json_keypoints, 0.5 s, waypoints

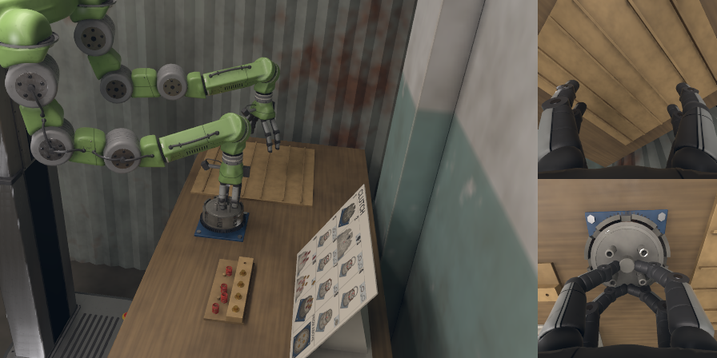R 542 -17 75, -1 0 -100, 0 100 0, 15, tips 18 -16 146, 18 16 145, -18 5 142, -18 -5 141. L 593 342 121, 0 0 -100, -71 71 0, 126, tips 18 76 146, 18 -76 146, -18 -71 147, -18 72 147. Base. Camera 716 -1354 975, -4 86 -51, 99 9 8
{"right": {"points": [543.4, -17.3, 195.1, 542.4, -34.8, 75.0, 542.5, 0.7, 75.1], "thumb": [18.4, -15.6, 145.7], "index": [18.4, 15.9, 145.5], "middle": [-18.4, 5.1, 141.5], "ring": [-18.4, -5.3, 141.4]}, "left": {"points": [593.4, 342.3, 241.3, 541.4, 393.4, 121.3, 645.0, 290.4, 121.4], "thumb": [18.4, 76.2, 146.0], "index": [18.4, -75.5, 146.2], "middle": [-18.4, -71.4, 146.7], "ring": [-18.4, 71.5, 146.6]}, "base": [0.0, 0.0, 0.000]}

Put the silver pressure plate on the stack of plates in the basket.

{"right": {"points": [542.6, -18.4, 194.4, 541.6, -36.2, 74.4, 541.7, -0.1, 74.4], "thumb": [18.3, -16.5, 145.7], "index": [18.4, 17.1, 145.6], "middle": [-18.4, 6.3, 141.7], "ring": [-18.4, -6.5, 141.6]}, "left": {"points": [593.4, 342.2, 241.3, 541.5, 393.5, 121.3, 645.1, 290.4, 121.3], "thumb": [18.4, 75.7, 146.0], "index": [18.4, -76.3, 145.7], "middle": [-18.4, -71.1, 146.8], "ring": [-18.4, 71.9, 146.7]}}
